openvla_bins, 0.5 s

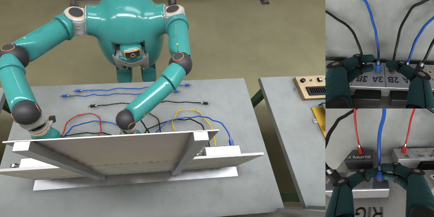R -407 170 734, 0 67 74, 99 -8 7, 8, tips 0 -14 130, 12 9 130, -12 13 132. L -135 173 850, -2 57 82, 100 -4 6, 23, tips 0 21 129, 12 -19 131, -12 -19 131. Base. Camera 931, 3 -44 -90

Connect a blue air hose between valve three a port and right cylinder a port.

128 127 128 128 128 128 0 128 128 128 128 128 128 128 128 128 128 128 128 128 128 128 46 128 128 128 128 128 128 128 128 128 128 128 128
